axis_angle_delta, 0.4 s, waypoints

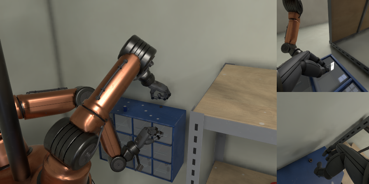R 607 -188 1297, 20 8 -98, 36 -93 0, 12, tips 14 22 91, 15 57 91, 5 36 63, -9 34 55. L 479 -246 1202, 79 -61 -13, -10 8 -99, 0, tips 14 -35 104, 14 -43 104, 5 -37 60, -8 -34 53. Camera -436 -629 1838, 81 43 -40, 46 -89 -2

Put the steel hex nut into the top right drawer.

right position: 0.8 0.2 -1.4; rotation: -0.08 -0.66 0.75 0.2; gripper: 1.2; thumb: 0.0 0.0 0.0; index: 0.0 0.0 0.0; middle: 0.0 0.0 0.1; ring: 0.0 0.0 0.0
left position: -2.2 0.1 0.0; rotation: 0.16 0.20 -0.97 0.4; thumb: 0.4 -3.3 -2.2; index: 0.7 3.1 -2.2; middle: 0.0 0.0 -0.3; ring: 0.0 0.0 -0.3
